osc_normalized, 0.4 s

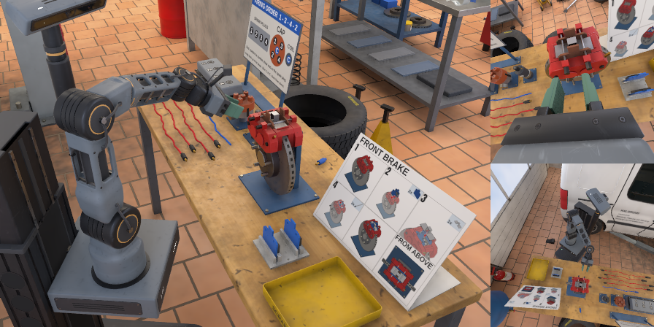R 344 359 336, 76 35 -55, 41 -91 0, 32. Base. Camera 477 -884 1034, -7 81 -58, 100 8 -1

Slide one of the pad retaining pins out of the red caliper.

[0.005, 0.070, -0.020, -0.012, 0.015, 0.076, 0.31, 0.000, 0.000, 0.000]
